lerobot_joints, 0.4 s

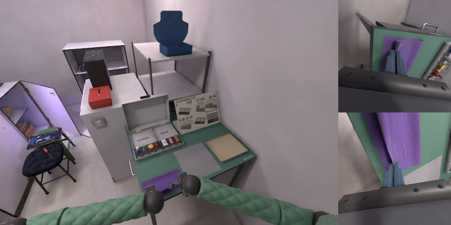R joints 10 45 -56 126 9 -72 144, 514 -149 27, 48 10 -87, 85 18 49, 2. L joints 34 33 -88 122 6 -95 9, 477 28 25, 48 10 -87, 85 18 49, 2. Torso joints 930. Base. Head -10 37. Camera 145 -17 853, 78 -14 -61, -17 -98 0
{"right_j1.pos": 9.8, "right_j2.pos": 44.9, "right_j3.pos": -55.6, "right_j4.pos": 125.5, "right_j5.pos": 9.0, "right_j6.pos": -72.5, "right_j7.pos": 143.7, "right_grip.pos": 2, "left_j1.pos": 33.8, "left_j2.pos": 33.1, "left_j3.pos": -88.1, "left_j4.pos": 122.2, "left_j5.pos": 5.6, "left_j6.pos": -95.1, "left_j7.pos": 8.9, "left_grip.pos": 2, "t1.pos": 930.1, "forward.pos": 0.0, "left.pos": 0.0, "turn_left.pos": 0.0, "pan.pos": -10.0, "tilt.pos": 37.0}

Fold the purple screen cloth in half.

{"right_j1.pos": 9.0, "right_j2.pos": 45.2, "right_j3.pos": -55.7, "right_j4.pos": 125.3, "right_j5.pos": 7.9, "right_j6.pos": -71.4, "right_j7.pos": 144.2, "right_grip.pos": 18, "left_j1.pos": 33.5, "left_j2.pos": 32.9, "left_j3.pos": -88.7, "left_j4.pos": 121.9, "left_j5.pos": 4.2, "left_j6.pos": -95.1, "left_j7.pos": 9.3, "left_grip.pos": 19, "t1.pos": 930.0, "forward.pos": -0.1, "left.pos": 0.0, "turn_left.pos": 0.0, "pan.pos": -10.0, "tilt.pos": 37.0}
